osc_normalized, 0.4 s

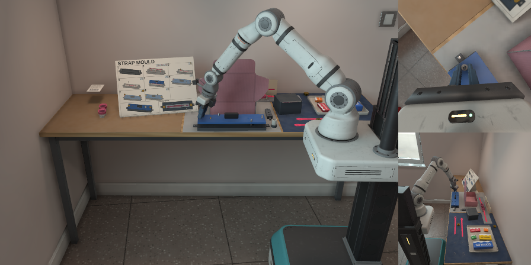R 618 -326 62, 27 -16 -95, -50 -87 0, 15. Base. Camera 535 1388 839, 5 -89 -45, -100 -5 -1

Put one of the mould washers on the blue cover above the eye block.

[0.001, 0.001, -0.017, 0.000, 0.000, -0.007, 1.00, 0.000, 0.000, 0.000]
